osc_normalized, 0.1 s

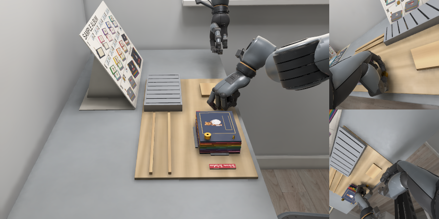R 490 -330 150, -9 96 -26, 2 -26 -97, 15, tips 17 31 124, 25 63 125, 6 62 125, -13 40 66. L 470 -110 14, 0 -1 -100, -85 -53 0, 5, tips 17 -31 107, 25 -59 109, 6 -44 66, -13 -41 58. Base. Camera 551 816 582, 10 -84 -53, -99 -11 -1

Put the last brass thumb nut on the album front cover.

[0.000, 0.000, 0.000, 0.000, 0.000, 0.000, 0.67, 0.000, 0.000, 0.000, 0.000, 0.000, 0.000, 0.000, 0.000, 0.000, 0.000, 0.000, 0.000, -0.001, 0.000, 0.055, 0.000, 0.000, 0.000, 1.00, 0.000, 0.000, 0.000, 0.000, 0.000, 0.000, 0.000, 0.000, 0.000, 0.000, 0.000, 0.000, 0.000, 0.000, 0.000]
